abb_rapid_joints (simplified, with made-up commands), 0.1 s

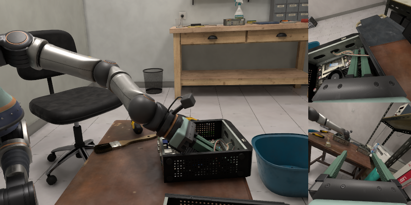R joints 17 9 -17 137 -124 66 -38, 393 21 222, 44 89 -7, 84 -39 38, 80. L joints 53 60 -55 66 -163 60 72, 572 656 33, 46 71 -53, 81 -58 -7, 7. Torso joints 21. Camera 1021 307 358, -89 35 -31, 38 92 -5
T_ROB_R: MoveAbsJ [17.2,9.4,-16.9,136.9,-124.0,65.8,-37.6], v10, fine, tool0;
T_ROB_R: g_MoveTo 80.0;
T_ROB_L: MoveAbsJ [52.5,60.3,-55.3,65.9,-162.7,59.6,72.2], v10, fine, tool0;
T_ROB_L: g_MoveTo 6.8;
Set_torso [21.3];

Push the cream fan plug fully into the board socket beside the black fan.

T_ROB_R: MoveAbsJ [17.2,9.4,-17.0,136.8,-124.0,65.9,-37.6], v10, fine, tool0;
T_ROB_L: MoveAbsJ [53.9,58.3,-55.4,63.4,-162.3,62.3,75.3], v100, fine, tool0;
T_ROB_L: g_MoveTo 0.0;
